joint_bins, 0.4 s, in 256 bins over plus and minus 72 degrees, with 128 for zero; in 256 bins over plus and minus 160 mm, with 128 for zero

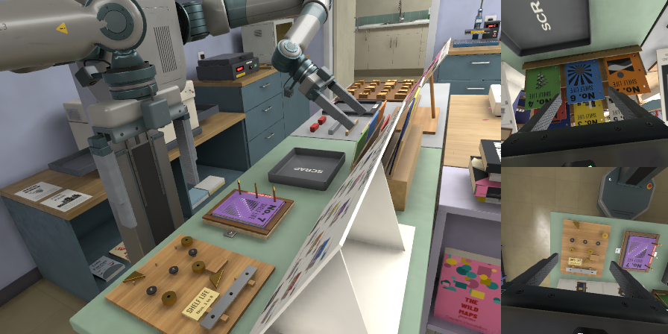R joints 91 66 -90 120 91 -90 53, 504 -370 186, 0 0 -100, 0 100 0, 128. L joints 98 40 -122 129 -154 76 -69, 647 197 154, 76 3 -65, -4 100 0, 116. Torso joints 785. Camera 891 -651 431, -53 73 -42, 83 54 -11

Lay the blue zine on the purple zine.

128 128 128 128 128 128 128 255 127 128 128 127 127 127 128 231 128
